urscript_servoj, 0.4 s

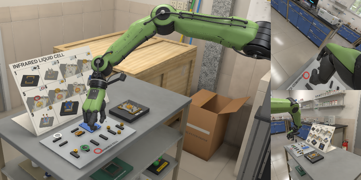R joints -50 103 66 39 96, 423 -577 114, -1 13 -99, 97 25 2, 20, tips 17 22 107, 17 71 108, 6 43 74, -10 40 66. Torso joints 755. Base. Camera 1070 -47 658, -78 -47 -42, -54 84 7
servoj([-0.8760, 1.7895, 1.1460, 0.6854, 1.6709])
rq_move(202)
set_thumb([0.017, 0.022, 0.107])
set_index([0.017, 0.071, 0.108])
set_middle([0.006, 0.043, 0.074])
set_ring([-0.010, 0.040, 0.066])
set_torso([0.755])
set_base([0.000, 0.000, 0.0000])

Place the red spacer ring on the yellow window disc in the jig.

servoj([-0.8730, 1.7943, 1.1319, 0.7103, 1.6774])
rq_move(203)
set_index([0.016, 0.071, 0.108])
set_middle([0.006, 0.044, 0.073])
set_ring([-0.010, 0.040, 0.065])
set_torso([0.707])
